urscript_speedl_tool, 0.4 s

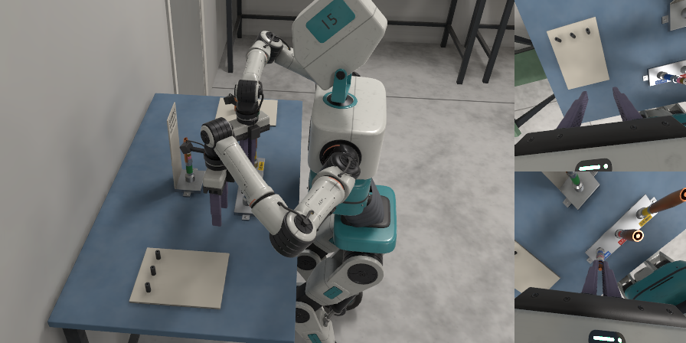R -19 994 1289, 0 100 0, 84 0 55, 11. L -90 961 1034, 0 100 0, 18 0 98, 61. Base. Camera 2008, 1 62 78, 100 -1 0

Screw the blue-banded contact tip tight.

speedl(in_tool([-0.002, 0.000, 0.001, -0.01, 0.00, 2.06]), a=5) # right
rq_move(255) # right
speedl(in_tool([0.000, 0.000, 0.000, 0.00, 0.00, 0.00]), a=5) # left
rq_move(134) # left
set_base([0.000, 0.000, 0.000])
